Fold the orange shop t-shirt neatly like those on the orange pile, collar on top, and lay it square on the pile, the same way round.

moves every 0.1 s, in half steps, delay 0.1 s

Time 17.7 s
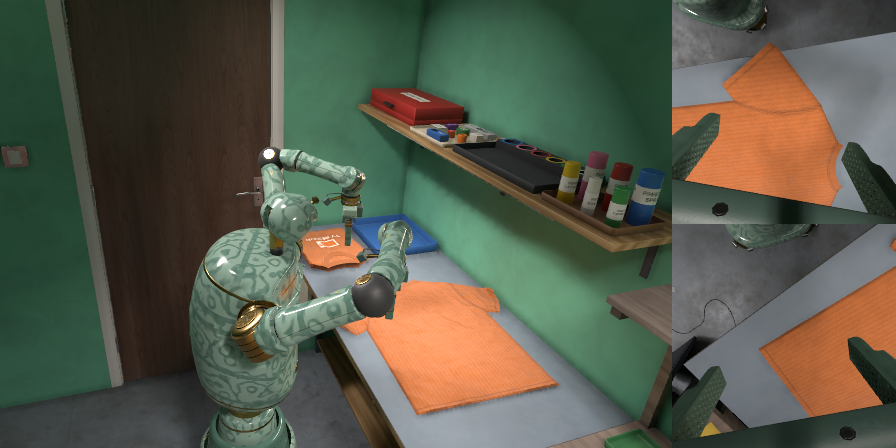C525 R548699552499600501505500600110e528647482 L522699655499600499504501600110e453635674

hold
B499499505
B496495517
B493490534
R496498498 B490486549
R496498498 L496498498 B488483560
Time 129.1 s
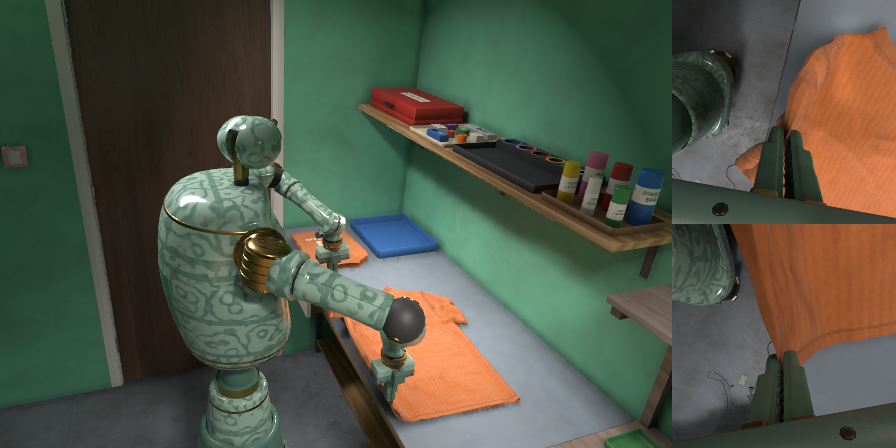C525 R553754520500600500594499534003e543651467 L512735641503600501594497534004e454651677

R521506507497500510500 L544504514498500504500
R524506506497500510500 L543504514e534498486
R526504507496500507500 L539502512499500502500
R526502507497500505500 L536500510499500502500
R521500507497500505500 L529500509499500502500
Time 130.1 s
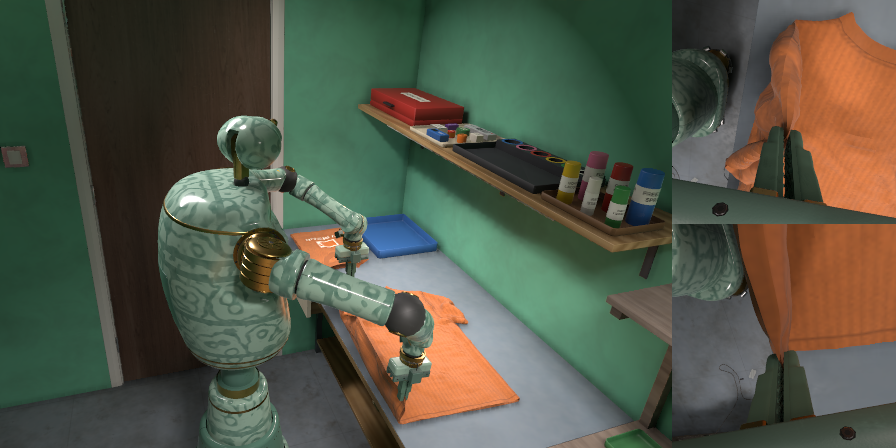C525 R561756522492600497594509534003e545653475 L526736646500600500594500534004e465651672

hold
hold
hold
hold
hold
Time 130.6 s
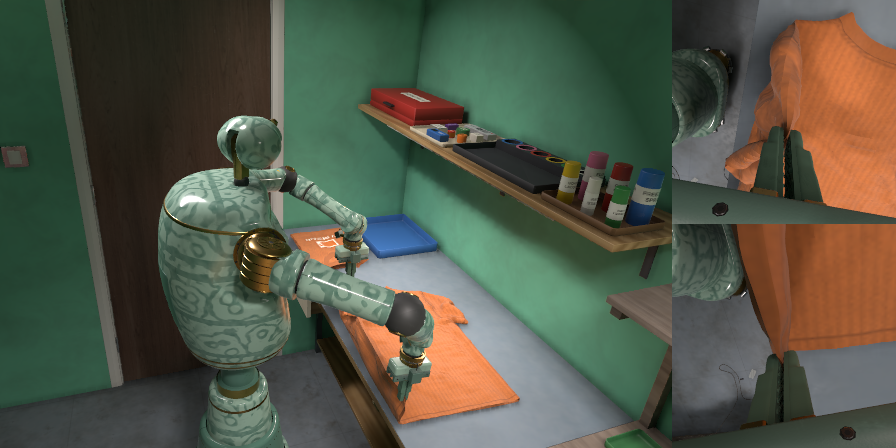C525 R561756522492600497594509534003e545653474 L526736646500600500594500534004e465651672

R500498500
L500498500
Re503500495 Le501506503
hold
Re505504491 L498498499e497510505
R500496500e505506491 Le499510506
Re504508488 Le498514508
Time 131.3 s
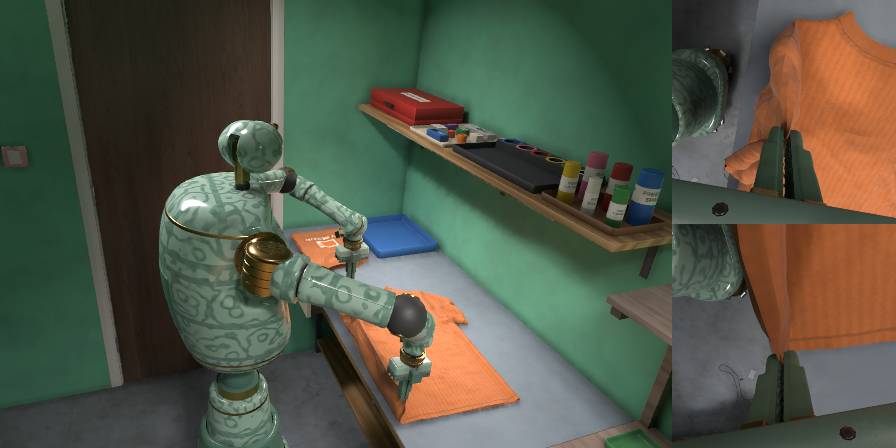C525 R561756522492600497594509534003e546654473 L526736646500600500594500534004e464654674

Re504508488 Le498514508
Re504510488 Le498516508
Re505510487 Le498518508
Re505512487 Le498518508
Re505512487 L498498499e498518508
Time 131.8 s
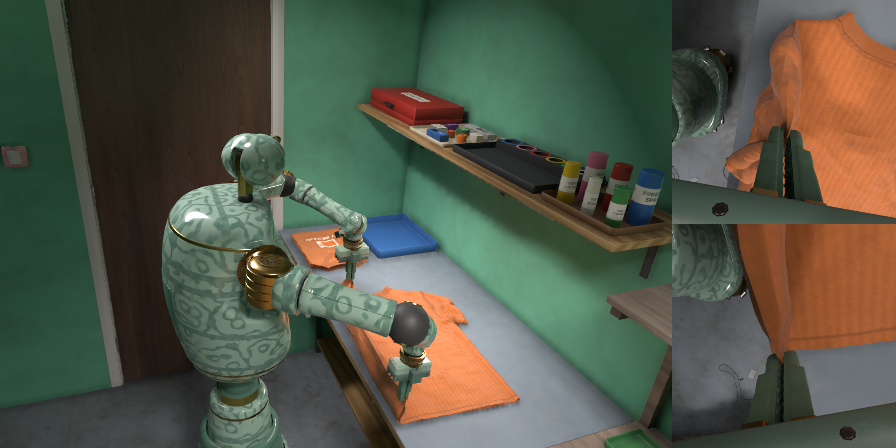C525 R561756522492600497594509533003e547657470 L526736646500600500594500534004e463658676

Re505512487 Le500518509
Re505514487 Le500522509
R500498500e505516487 Le498522508
Re505514487 Le500520509
Re505516487 Le500522509
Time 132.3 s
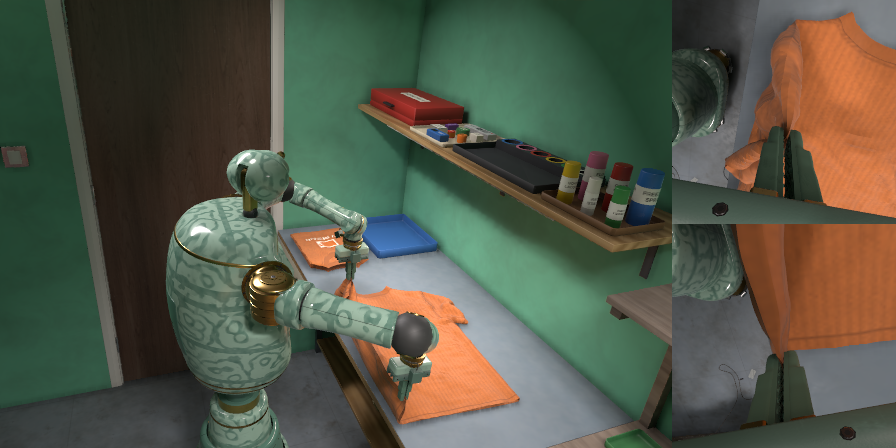C525 R561756522492600497594509534003e548661466 L526736646500600500594500534004e463664678

Re503520486 L498498499e500524509
Re503518486 Le501522507
Re504516488 Le501522507
Re504518488 L498500499e501524507
Re502520488 Le501524507
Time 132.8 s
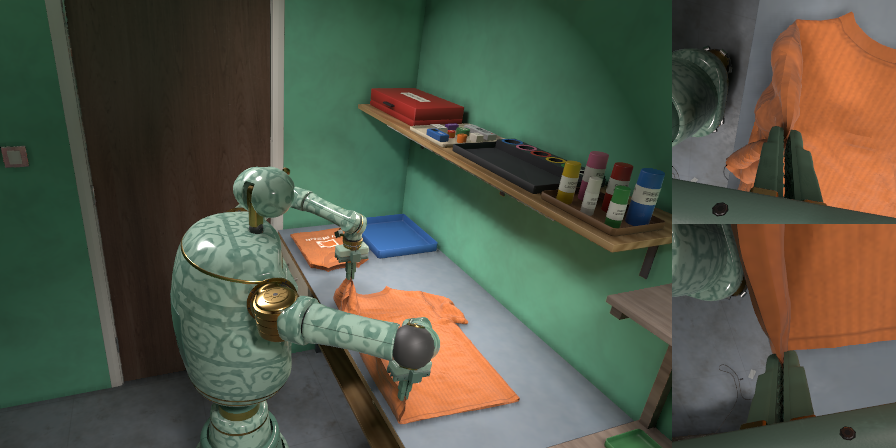C525 R561756522492600497594509534003e549666463 L526736646500600500594500534004e463670681

Re503518490 Le502520505
Re503518490 Le502518505
Re503518490 Le502520505
R500500500e503518490 Le502520505
Re502518492 Le503520506
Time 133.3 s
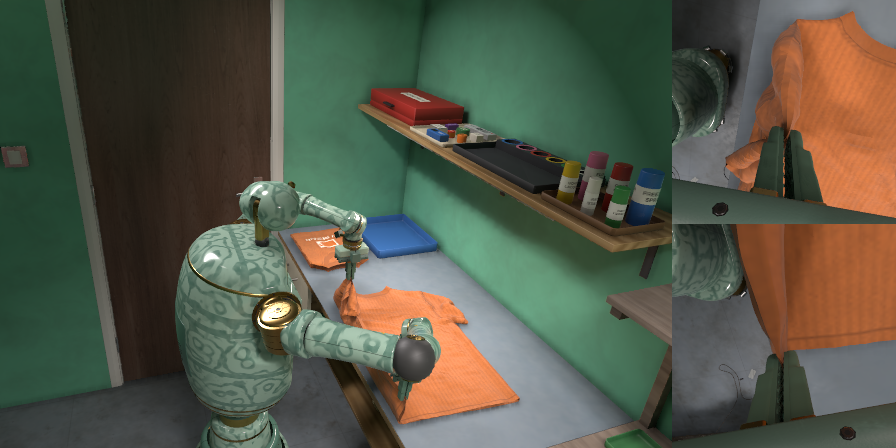C525 R561756522492600497594509534003e550671460 L526736646500600500594500534004e463675682

R498502499e503522490 L499500497e503522506
Re503524490 Le503522506
Re502520492 L498500499e503520506
Le503516504
Re502512496 Le501512503
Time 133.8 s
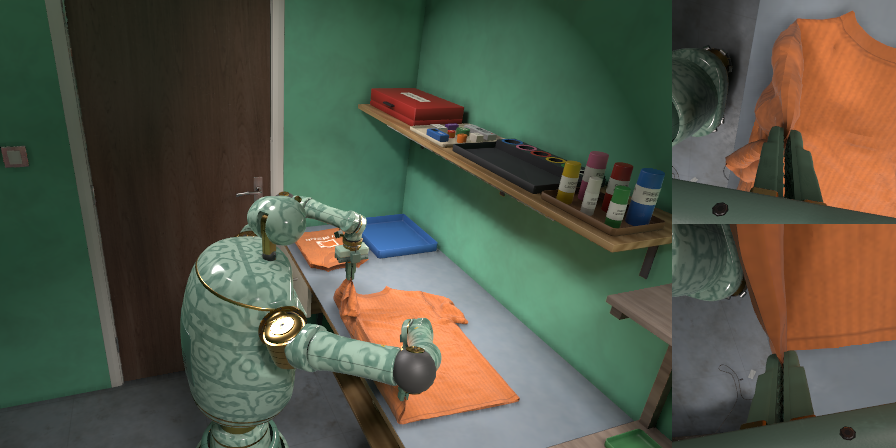C525 R561756522492600497594509534003e550676458 L526736646500600500594500535004e464681684

Re502512496 L498500499e502508501
R498504499e502512496 L498504499e501508503
Le504506500
hold
hold
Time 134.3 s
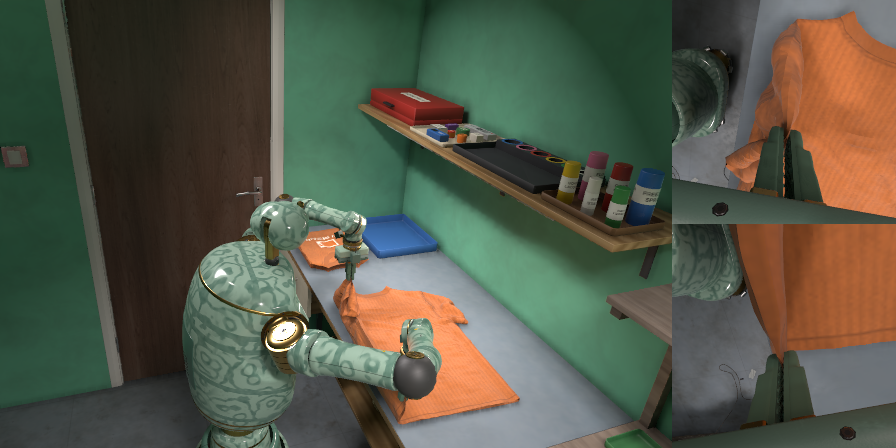C525 R561756522491600497594509534003e551678457 L526736646500600500594500535004e464683684

hold
hold
hold
hold
hold
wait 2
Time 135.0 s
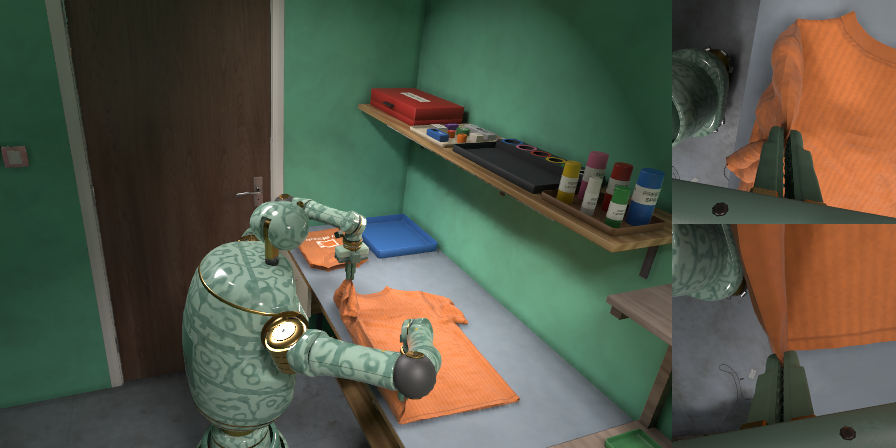C525 R561756522491600497594509534003e551678457 L526736646500600500594500535004e464683684

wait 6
R506500501500500504500 L514500503499502502500
R512502504498500508500 L530502507
R518504505496502507500 L537506511498500504500
R518504505495500509500 L539508512
R518504505496500512500 L540510510499500502500
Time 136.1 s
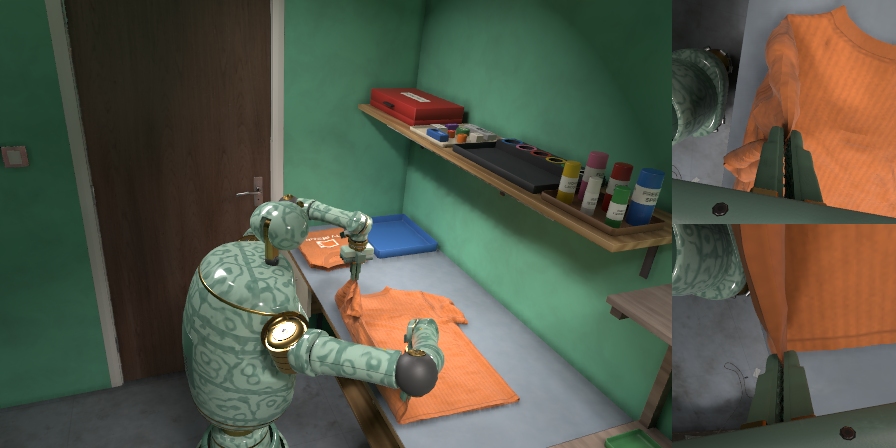C525 R564757523486599495593515533003e553679461 L532737648497600499594503534004e470683682

R519506503496500512500 L542512511498500504500
R520508504496500512500 L545516513498500504500
R520510506495500513500 L545518513498500504500
R518510505495500513500 L542522511
R518510505495500513500 L540524510498502504500
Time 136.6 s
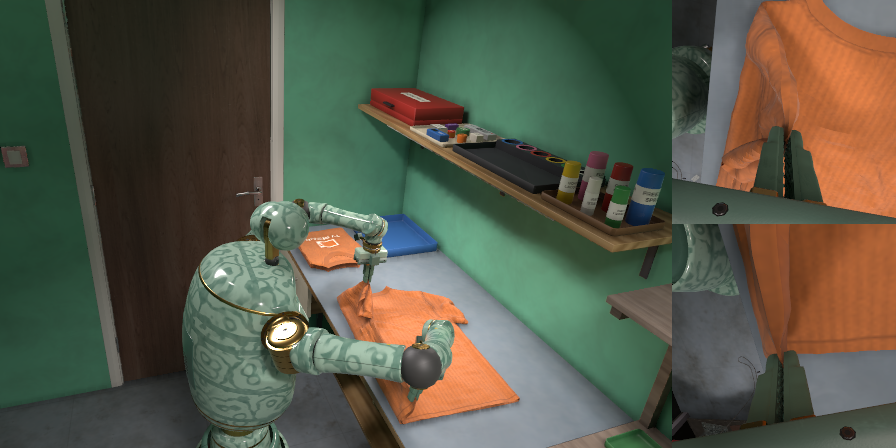C525 R569759525474596491591527532003e556680468 L544741651493600497594507534004e481686678

R518512505495500513500 L537524511498502504500
R516514504495500513500 L536528510498500504500
R513514505495500513500 L534532509498500504500
R512514504495500513500 L531536510498500504500
R512516502495500513500 L529540509
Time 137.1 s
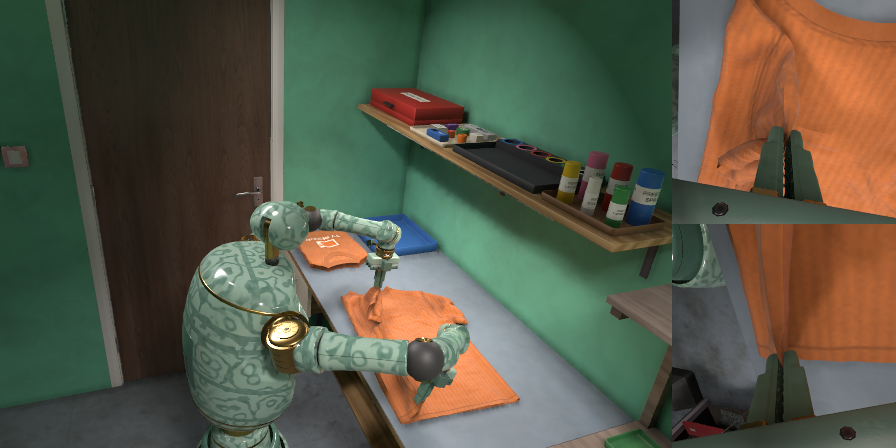C525 R574762526462592487586540531003e560684478 L555750653489599495594512533004e490691672

R512518502493500512500 L526542507501500503500
R510516503493500512500 L524542506500500504500
R508518502496500512500 L521542507498500504500
R508518502497500510500 L518542505499500502500
R505516503497500510500 L513540505499500502500
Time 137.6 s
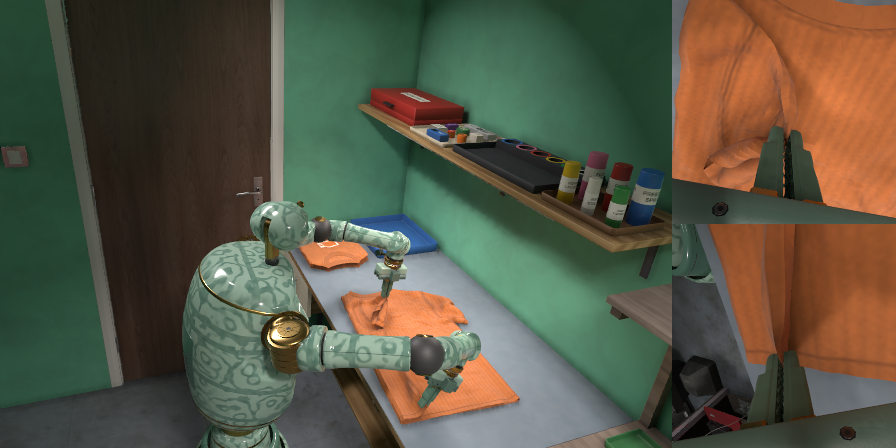C525 R577768527451586483581552529003e562689487 L562761655486599494593516532004e498699665

R504514502497500510500 L512538504499500502500
R502512501496500507500 L508534502499500502500
R502506501498500504500 L504518500
hold
L498498499
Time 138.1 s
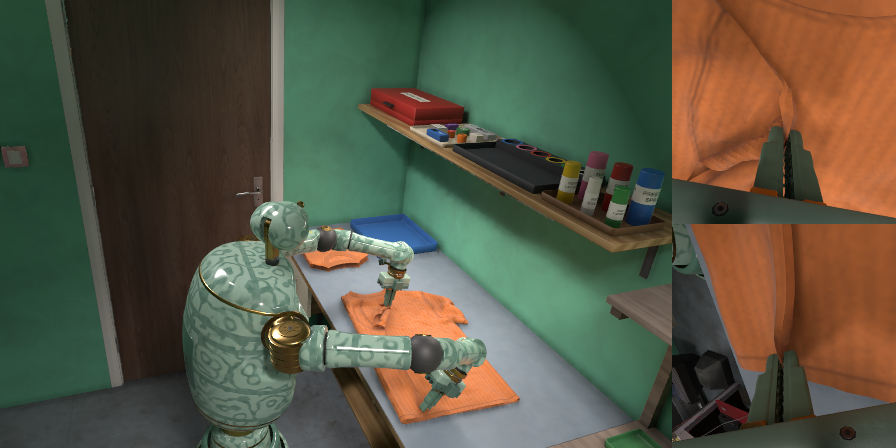C525 R578771527446582481577557528003e562692492 L564769656484598493593517532004e501703661

hold
hold
R504500502 L500500500
R510500503499500502500 L500500500502498501500
R516500504498500504500 L502502501
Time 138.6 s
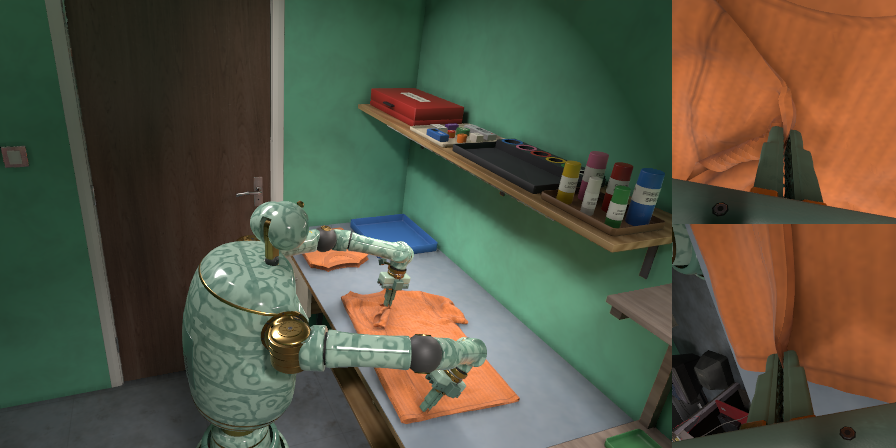C525 R579771528446582481577558528003e562693494 L564769656484599494593517533004e501703661

R518500505498498504500e500520525 L503502504
R516500504498498504500
R516500504498500504500 L502500501
R516500504496500503500 L502500501501500503500
R513500505 L502502501
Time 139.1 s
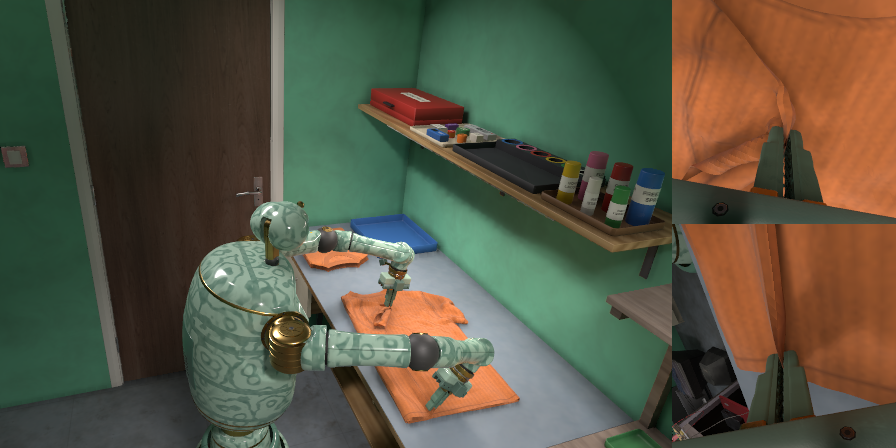C525 R583771529443579480575561527003e562698502 L565770657484598494593517533004e503703659

hold
R501498498500500500500
hold
hold
hold
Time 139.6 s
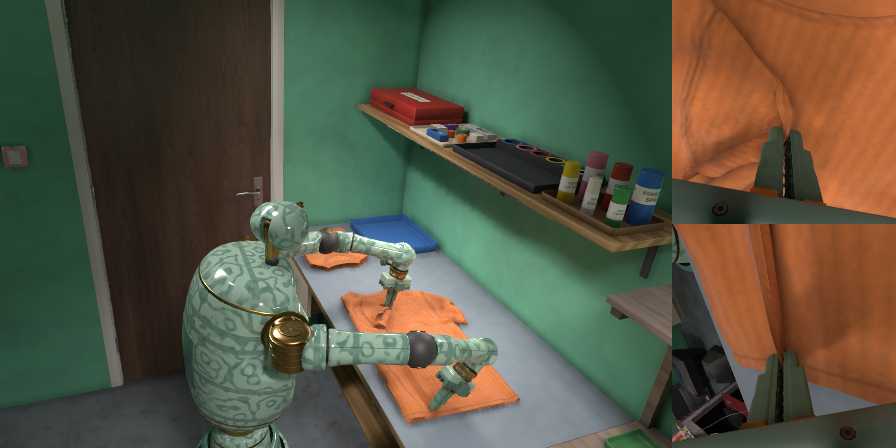C525 R585771529442579479574561527003e562698504 L565770657483598494592518533004e503703659

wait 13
R502498501502500496510 L502498501499500497510
R505496503505500491516 L504498502500498496515
R505494503504500488500 L505498503502498496500
R505494503504500488509 L505496503502500496509
R505496503506500489500 L506496501500500496500
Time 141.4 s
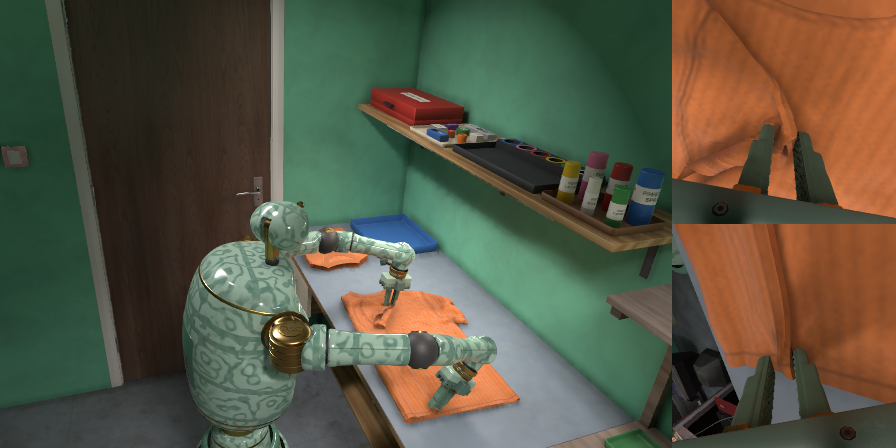C525 R586770530448583481578556528028e562695499 L566770657485599495593516534028e503703659

R505494503506500489505 L505496503500500496505
R505492503503500490500 L504494502
R504490500502500492500 L500490500
R504484500503500490500 L498484499
R504476502505500487500 L498476499
